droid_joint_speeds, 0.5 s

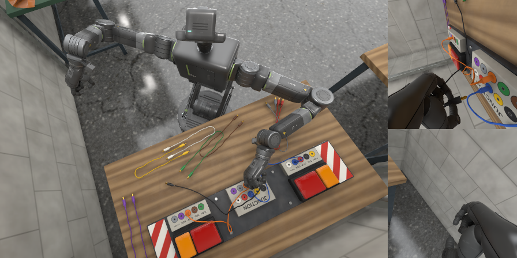R joints 142 87 -98 111 -102 95 -138, 421 -469 1041, 0 1 -100, 92 -39 0, 15, tips 17 26 106, 17 68 108, 6 43 74, -10 40 67, -22 39 60. L joints 116 89 -101 124 39 -47 -12, 531 440 976, 62 63 -47, -71 70 0, 2, tips 18 -34 106, 18 -57 108, 7 -45 62, -10 -44 55, -23 -42 51. Torso joints 181. Base. Camera 620 211 1781, -27 -15 -95, -39 92 -4

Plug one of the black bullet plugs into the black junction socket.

[0.02, 0.00, -0.01, 0.00, 0.01, 0.01, 0.00, 0.85, 0.000, 0.000, 0.000, 0.000, 0.000, 0.000, 0.000, 0.000, 0.000, 0.000, 0.000, 0.000, 0.000, 0.000, 0.000, -0.07, 0.29, -0.28, -0.14, -0.42, 0.62, -0.01, 1.00, 0.000, 0.000, 0.000, 0.000, 0.000, 0.000, 0.000, 0.000, 0.000, 0.000, 0.000, 0.000, 0.000, 0.000, 0.000, -0.003, 0.000, 0.000, 0.000]
